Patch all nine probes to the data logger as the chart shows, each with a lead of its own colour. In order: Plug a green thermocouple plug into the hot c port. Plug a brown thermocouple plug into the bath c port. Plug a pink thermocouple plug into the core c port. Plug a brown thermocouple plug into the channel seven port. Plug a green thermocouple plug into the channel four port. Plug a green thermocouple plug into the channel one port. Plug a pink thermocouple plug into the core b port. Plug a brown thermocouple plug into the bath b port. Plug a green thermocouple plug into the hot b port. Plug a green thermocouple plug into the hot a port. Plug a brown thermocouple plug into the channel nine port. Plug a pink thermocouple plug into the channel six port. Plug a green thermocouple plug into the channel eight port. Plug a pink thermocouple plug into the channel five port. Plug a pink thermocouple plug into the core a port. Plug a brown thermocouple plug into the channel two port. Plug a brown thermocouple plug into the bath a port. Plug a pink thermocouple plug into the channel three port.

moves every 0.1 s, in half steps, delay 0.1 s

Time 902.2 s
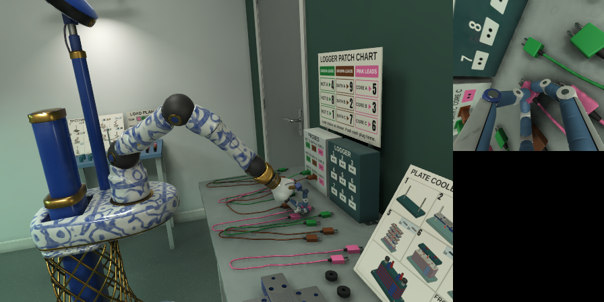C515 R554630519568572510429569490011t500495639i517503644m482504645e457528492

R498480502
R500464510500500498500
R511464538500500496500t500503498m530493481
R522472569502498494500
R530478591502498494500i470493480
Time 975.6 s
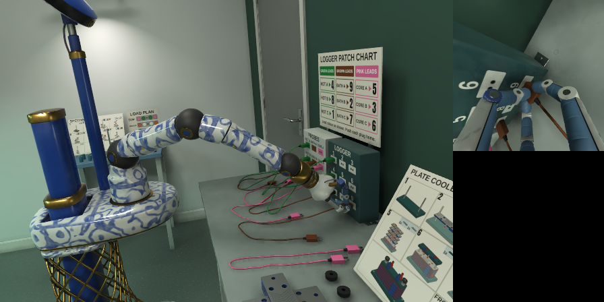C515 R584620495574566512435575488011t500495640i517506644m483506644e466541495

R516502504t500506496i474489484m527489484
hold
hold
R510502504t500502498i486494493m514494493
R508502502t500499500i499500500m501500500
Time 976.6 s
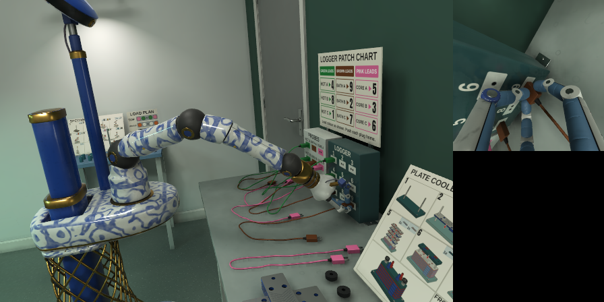C515 R584620495575565512436576488017t500493639i520507644m480507644e466541495

R486498498t500484506i507509502m495506502
R478486495t500485506i506508502
R466472495t500490503i502503501m499503501
R444472499i498500500
R426482506
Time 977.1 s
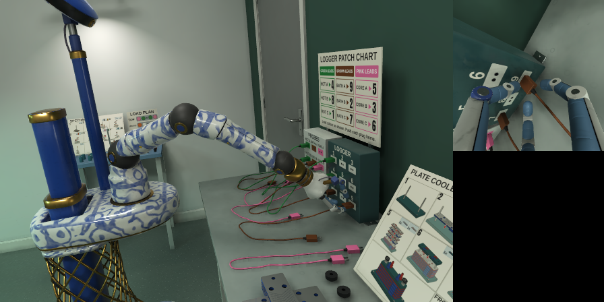C515 R577616495575565512436576488040t500474646i526515646m476513646e462536492

R410494514i498499500
R398506520502500500500t500499501
R391512525e433468456
R391512523502500500500
R393512525
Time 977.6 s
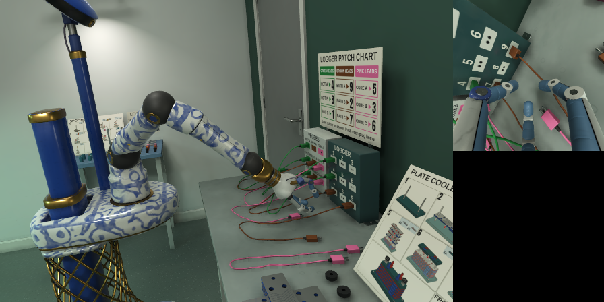C515 R549617500576564511436576489040t500472647i524514646m476514646e442523480

R397514525
R420510518
R448506511502500500500
R474504507
R488504502
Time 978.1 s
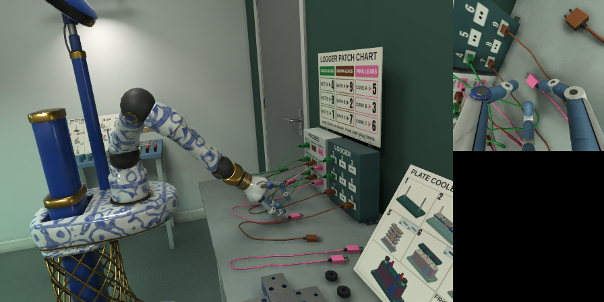C515 R531619504576564511437577490040t500472647i524514646m476514646e432520474

hold
hold
hold
R514506504500498504500
R530516507498496508500
R544524509498496512500
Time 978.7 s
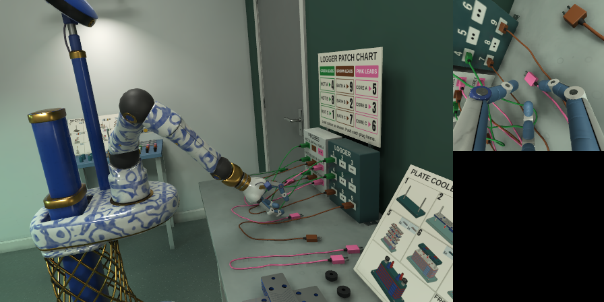C515 R532620505574566512435575489040t500472647i524514646m476514646e435521476

R546526509496496514500
R536526507
R522526505498498506500
R510524502
R504522502
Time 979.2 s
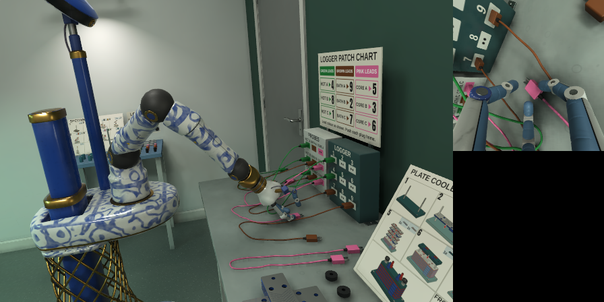C515 R541627506568572514429569486040t500472647i524514646m476514646e446524482

hold
R500506500m500501501
Ri501503501m500502501
Rm500503502
Rt500503500i499502501m502502501
Rt500509500i494499501m506499501
Rt500513500i490497501m510496501
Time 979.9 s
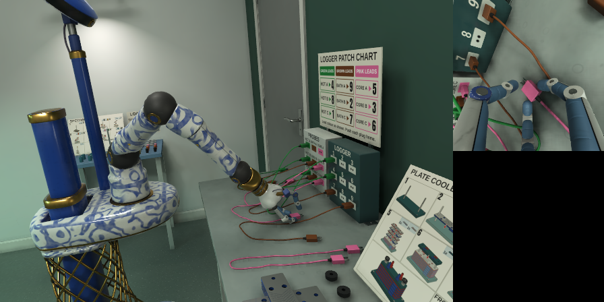C515 R541629506568572513429569486036t500474647i524511646m477511646e446525482

Rt500512500i490496501m511496501
R502504502t500506500i491497500m506499500
Rt500503499i494499498m507499498
Rt500510495i483494492m517493492
Rt500517491i475490486m525489486
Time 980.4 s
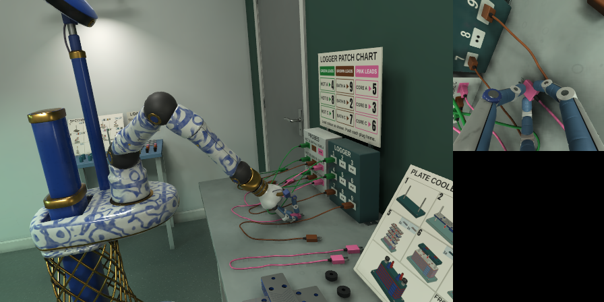C515 R541630506568572513429569486019t500486647i519507648m482507648e447525482

Rt500519489i470487481m530487481
Rt500511494i473490484m528490484
Rt500509495m527490484
Ri474491486m526491485
R500502500t500507496i475491486
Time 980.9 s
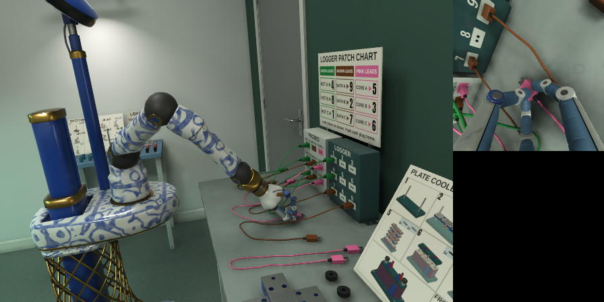C515 R542630507568572513429569486010t500496642i518505647m483504647e447525482

Rm525491486
Rt500506497i476492487m524492487
hold
R500498500i477492488
R500484500t500505497m523492488
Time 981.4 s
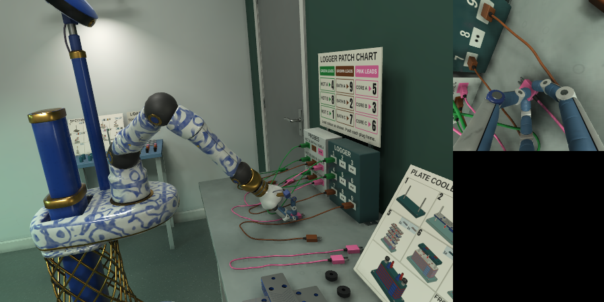C515 R541630507568572513429569486011t500496642i518505647m483504647e447525481

R504466498i478493488m523493488
R524454489500500498500t500504498i478493489m522493489
R548450481500502496500i479494490
R567448474502502494500
R575448472502502494500m521494489
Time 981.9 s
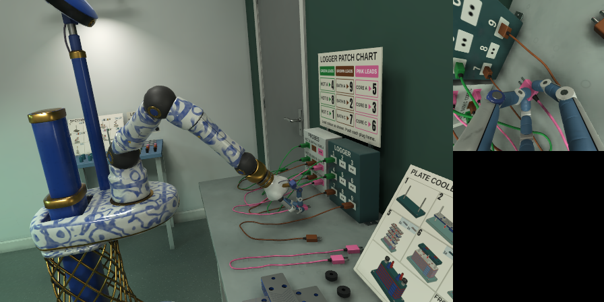C515 R550619503570570513431571487011t500496642i518505647m483504647e447521486

R581446470502502494500
R583446470500502492500t500503498i480494490m520494490
R579450472500502492500
R573458476500502492500
R558476487
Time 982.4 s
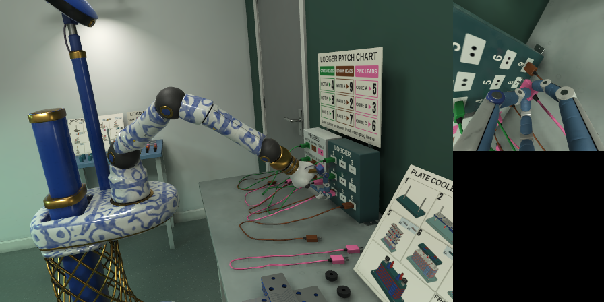C515 R571605496574566513435575489011t500496642i518505647m483504647e455524492

R538496495t500504498m521494490
R520502500500502498500i479493489m521494489
R508502500
hold
Ri479494490
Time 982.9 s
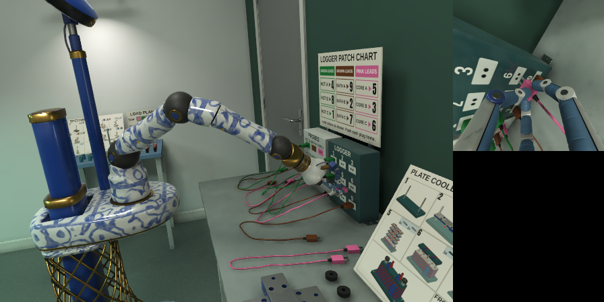C515 R577605495575565513436576489011t500496642i518505647m483504647e458527494

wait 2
R504496500498502500500
R508492500496502502500
R510492502496502502500
R512496502
R516498502e510510506
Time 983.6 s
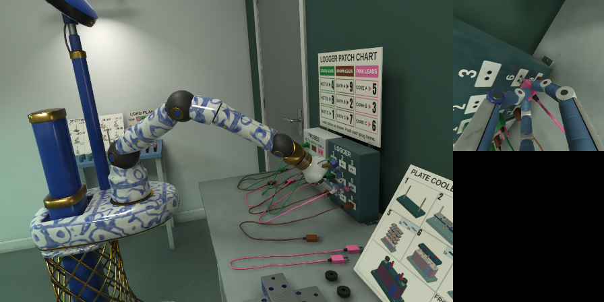C515 R579604495574566510435575488011t500496642i518505647m483504647e460527498

R516502504e510514504
R520500504
R522502505t500502499i480493490m520493490
R522500505
R524502505i480491489m521492489
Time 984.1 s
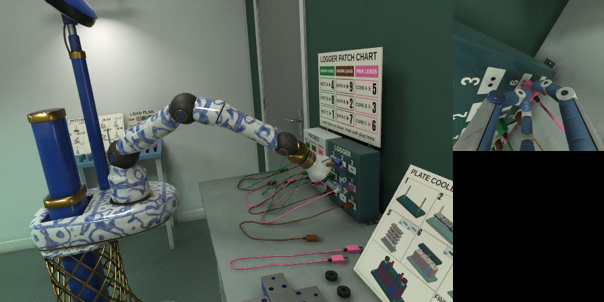C515 R582604495574567510434575489010t500498641i517507647m482506647e463530500

R520504505t500502499
Rt500502499i479491489m522492489
R514504504t500503498i477490488m523491488
Rt500504498i476490487m524490487
Rt500503499i481492491m519492491
R510504504t500501500i493497498m507497498
R508506504t500499500i501500500m499500500
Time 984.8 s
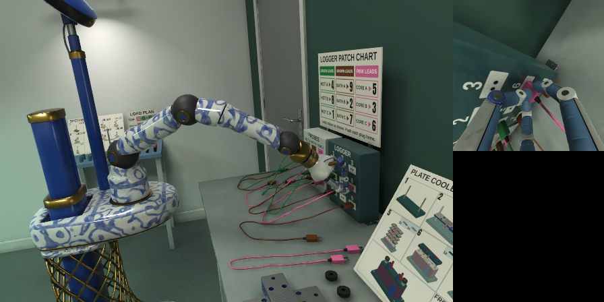C515 R583603495574567510434575489010t500499641i518507647m482506647e463530500

R504506502t500498500i501500500m499501500
R498506502t500496501i501501500m499501500
R494504500t500496501i501501500m498502500
R492502500t500490502i503504499m496504499
R490500500t500478504i507508499m493507499
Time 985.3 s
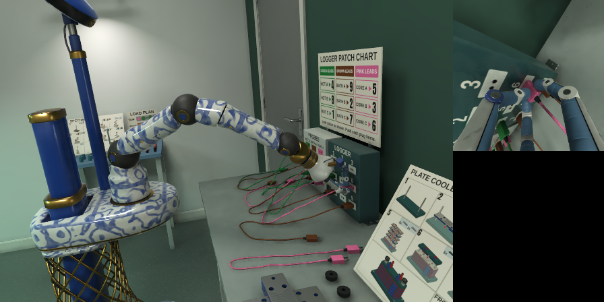C515 R583604496574566510435575489018t500494641i521508647m480508647e463529499

R488498498t500475505i507508499m495506500
R480486496t500485503i504505500m497504500
R470472497i499501500
R462458513t500500501i497499500m500501500
R463448537
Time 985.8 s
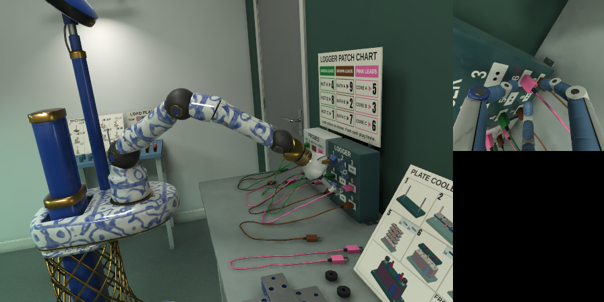C515 R576599496575566510435575489041t500472646i526515647m475514647e457522498

R468444565
R474444583500498500500
R476448595
R476456599
R474474603502498502500
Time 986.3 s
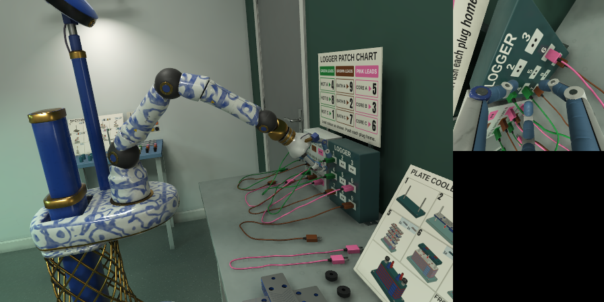C515 R569585518575565510436576488040t500472647i524514647m475514647e450507513

R473492605
R473500607500498500500
R473502609
R473504609
R473504607
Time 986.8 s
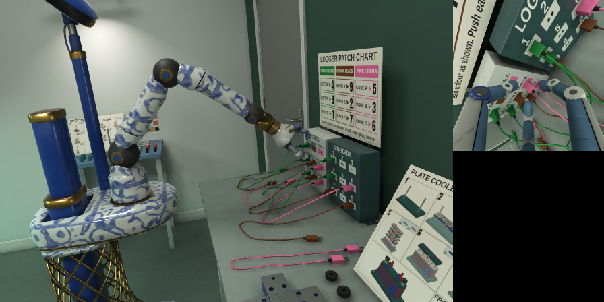C515 R562585546575565512436576488040t500472647i524514647m475514647e447500531

R473504607500498500500
R473504607
R473504607
R471506609500500500500
R473514607
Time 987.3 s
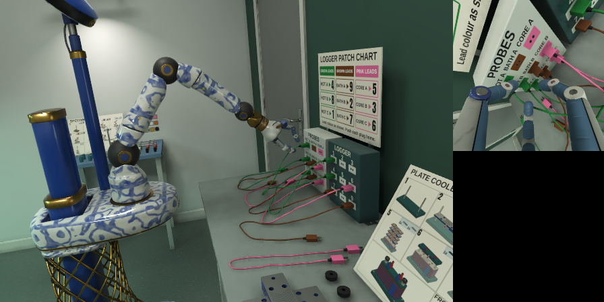C515 R554586575575565513436576488040t500472647i524514647m475514647e441500554

R474524603500500498500
R474540599500498498500
R474554593e500532564
R476564589e503538560
R478566587e502544562
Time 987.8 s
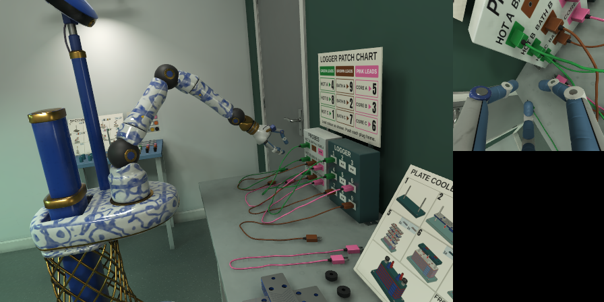C515 R549596598575565514436576487040t500472647i524514647m475514647e439505571

R476566587e498550566
R478564587e492554568
R476564587502498500500e486560572
R478560581e478564573
R484546562e475556559
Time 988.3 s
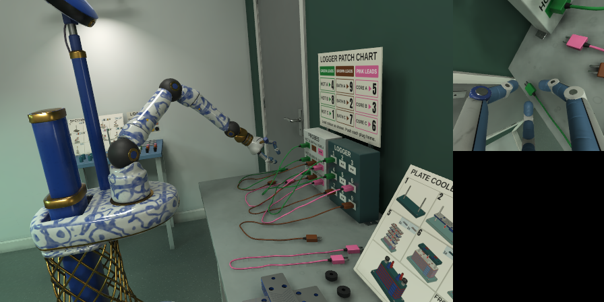C515 R542615623574565515436576487040t500472647i524514647m475514647e436523593

R489530542500500498500e481542540
R495514522e488522520
R496504510e496508508
Re500502502
Re500500500
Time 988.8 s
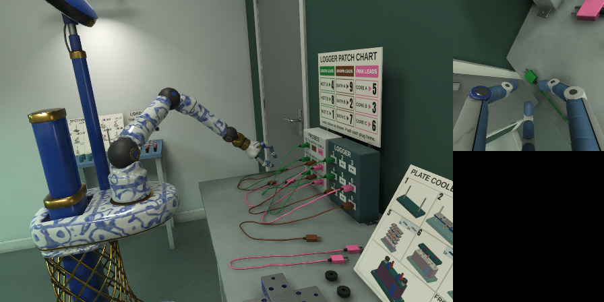C515 R541619629575565515437576487040t500472647i524514647m475514647e432529599

Re502500498
Re502500500
Re500500500
R500500500e500500500
Re500500500
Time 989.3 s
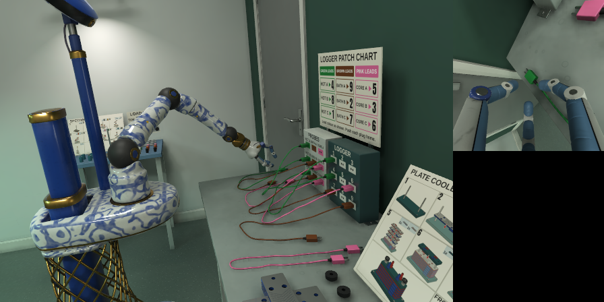C515 R541619629575564515437576487040t500472647i524514647m475514647e432529599

Re500500500
Re500500500
Re500500500
R502502500
R516508502500502500500
R532516505500504500500
